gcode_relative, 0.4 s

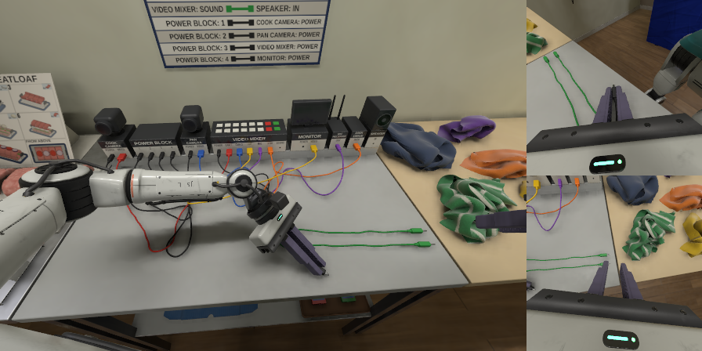R 451 -360 165, 50 0 -87, 0 -100 0, 28. L 364 -61 18, -27 -74 -61, -94 35 -1, 11. Base. Head 13 45. Camera 149 18 504, 69 15 -71, 22 -98 0

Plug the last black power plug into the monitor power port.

T2 G91 G1 X1.6 Y5.5 Z24.4 A0.0 B0.0 C0.3 S0.0
